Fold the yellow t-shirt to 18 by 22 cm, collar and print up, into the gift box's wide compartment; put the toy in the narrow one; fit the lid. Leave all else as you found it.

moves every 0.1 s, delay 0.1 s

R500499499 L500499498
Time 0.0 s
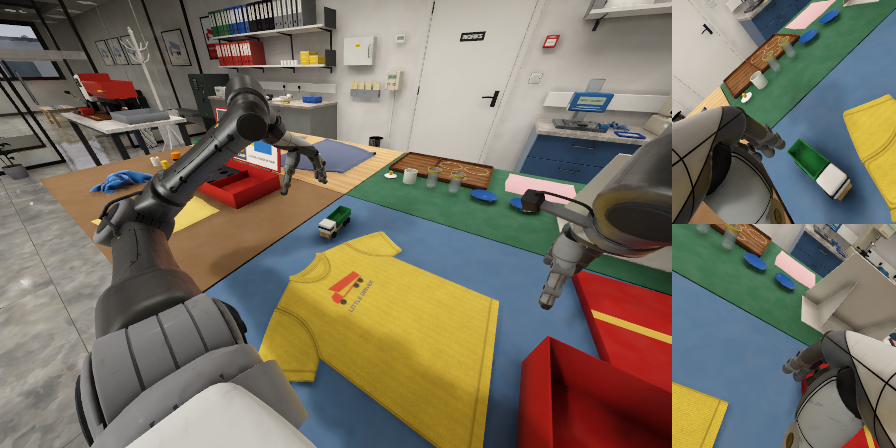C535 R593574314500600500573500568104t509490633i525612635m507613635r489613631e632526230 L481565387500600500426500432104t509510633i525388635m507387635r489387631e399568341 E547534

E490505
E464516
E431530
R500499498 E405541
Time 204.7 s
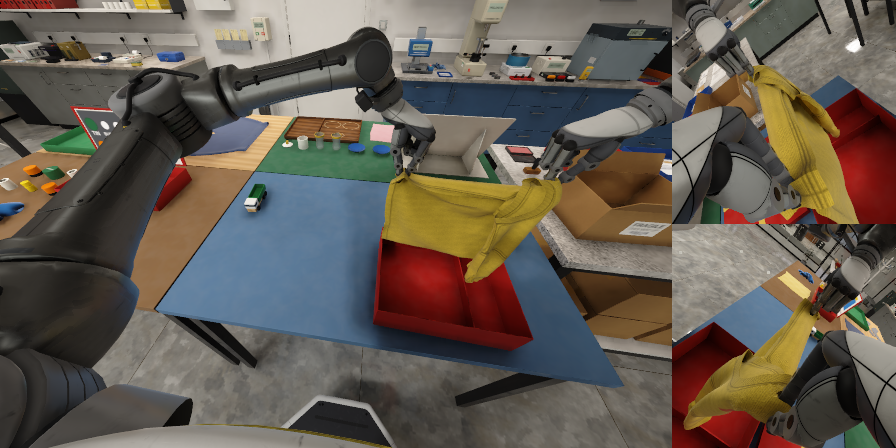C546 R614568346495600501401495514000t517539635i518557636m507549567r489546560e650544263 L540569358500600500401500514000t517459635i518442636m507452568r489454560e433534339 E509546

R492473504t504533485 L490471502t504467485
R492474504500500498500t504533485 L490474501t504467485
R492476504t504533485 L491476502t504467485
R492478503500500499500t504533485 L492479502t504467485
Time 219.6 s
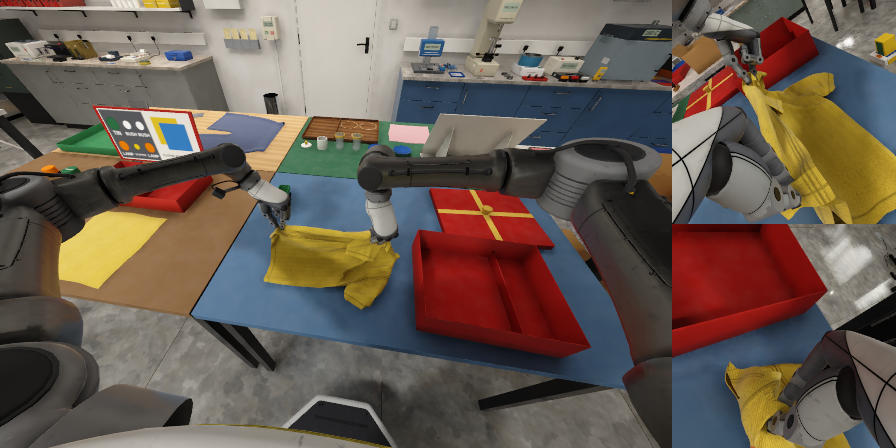C546 R533628357489594533532535412000t517540635i518558636m507549567r489546560e597549317 L458628368500600496401500514000t517458635i518442636m507452568r489454560e378562311 E509546

R505519520506501503500t504532485 L505519520504500500500t504467485
R504519520506501502500t504532485 L504518520t504467485e517513512
R504518520505500502500t504532485 L503517520502500500500t504467485e519511514
R504516520505500502500t504532485e493510502 L504516520t504467485
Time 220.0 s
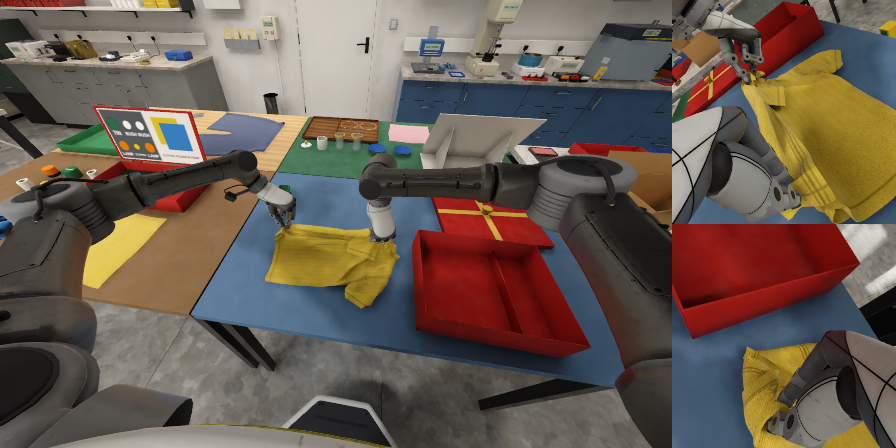C546 R534637367486590541529543414000t517540635i518558636m507549567r489546560e596555317 L459636378500600499401500514000t517459635i518442636m507452568r489454560e384568315 E509546

R504515518505500501500t504532485 L504515519t504467485
R504513517504500501500t504532485 L504513518t504467485
R504512516504500501500t504532485 L503511516t504467485
R503511514504500501500t504532485 L503510514t504467485
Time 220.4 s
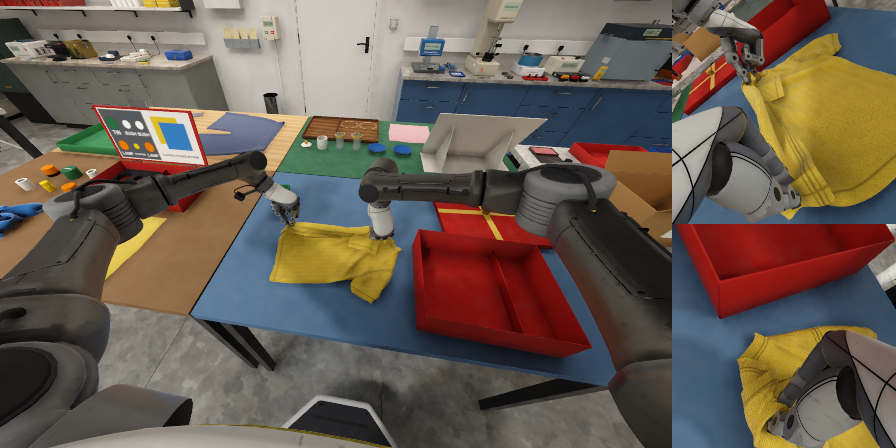C546 R536644377485587546528548417000t517540635i518557636m507549567r489546560e593560317 L461644388500600499401501514000t517459635i518442636m507452568r489454560e394573321 E509546

R502509512503500501500t504532486 L503509513t504467485
R503508510502500501500t504532486 L503507511t504467485
R503506509502500500500t504532486 L502506509t504467485
R502505507502500500500t504532485 L502505507t504467485
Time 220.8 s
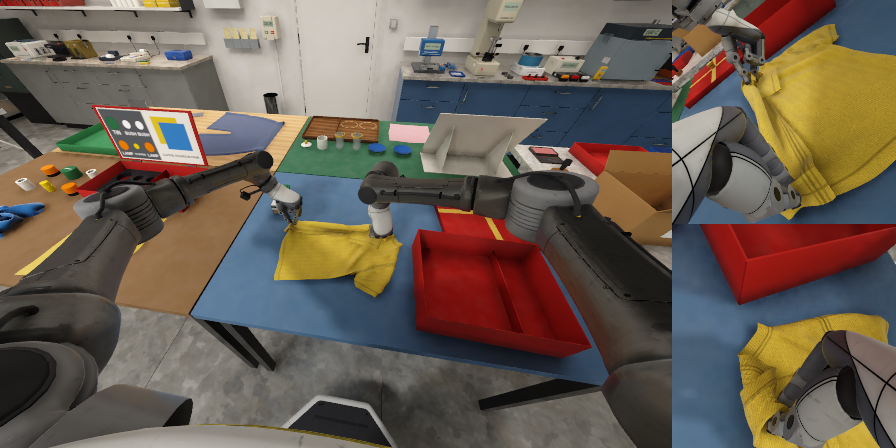C546 R537648382484586548527551418000t517540635i518557636m507549567r489546560e591563317 L461647393500600499401501514000t517459635i518442636m507452568r489454560e399576324 E509546

R501503504502500501500t504532485 L502503504t504467485
R501501501t504532485 Lt504467485
R501499499501500500500t504532486 Lt504467485
Rt504532486 Lt504467485
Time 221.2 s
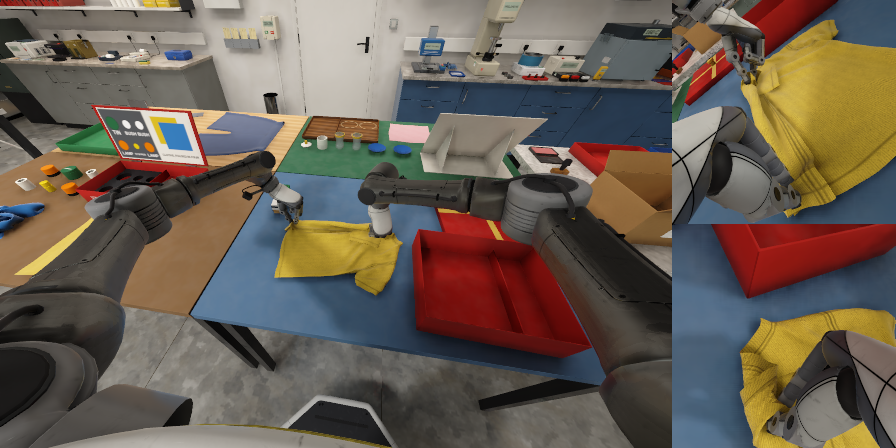C546 R537649384483585550527552419000t517540635i518557636m507549567r489546560e590565317 L462649395500600500401500514000t517459635i518442636m507452568r489454560e402577325 E509546

R501499499t504532486 Lt504467485
Rt504532486 Lt504467485
Rt504532485 Lt504467485
Rt504531487i506469485m500500501 Lt504469486i506530485r500500501
Rt502518493i503483493m500499505r500499504 Lt502483492i503516492m500501504r500501504
Rt500499498i500504499m500499506r500499506 Lt499502498i500496499m500501509r500503507
Rt498490499i498514499m500498509r500496508 Lt498511499i499488499m500501509r500501506
